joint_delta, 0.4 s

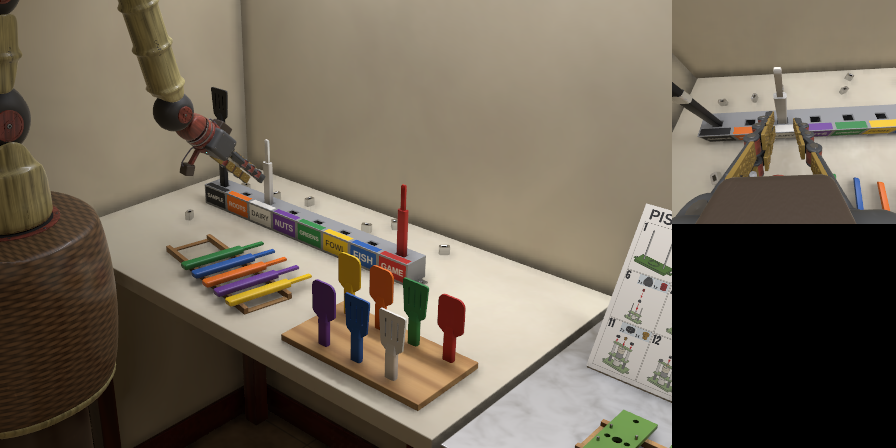R joints 1 7 49 109 1 -31 0, 616 -8 141, 72 -2 -69, -2 -100 0, 30. Torso joints 277. Base. Camera -670 -1440 889, 67 61 -42, 67 -74 0

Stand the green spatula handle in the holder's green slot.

R527510430507529751474500
